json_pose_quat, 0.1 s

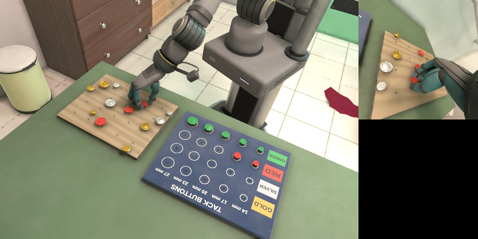R 562 52 26, 3 -1 -100, 93 -36 4, 14, tips 12 26 105, 21 52 106, 5 53 105. Base. Camera 863 470 553, -48 -45 -75, -74 66 7
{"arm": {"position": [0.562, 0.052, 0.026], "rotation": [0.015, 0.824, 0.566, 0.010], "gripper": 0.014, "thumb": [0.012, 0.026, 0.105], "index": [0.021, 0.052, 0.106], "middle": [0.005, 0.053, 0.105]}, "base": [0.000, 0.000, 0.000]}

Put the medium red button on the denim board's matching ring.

{"arm": {"position": [0.562, 0.056, 0.043], "rotation": [0.015, 0.817, 0.577, 0.010], "gripper": 0.000, "thumb": [0.013, 0.033, 0.103], "index": [0.020, 0.049, 0.104], "middle": [0.005, 0.051, 0.104]}}
